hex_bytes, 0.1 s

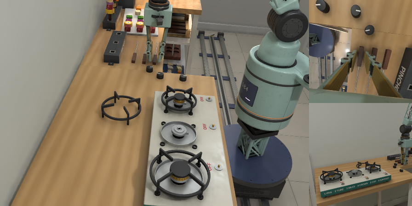R 52 714 1357, 0 100 0, -100 0 7, 28. Base. Camera 743, 4 59 81, 100 -7 0

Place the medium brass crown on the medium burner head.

7FF7FF79A800800800D6B800800800
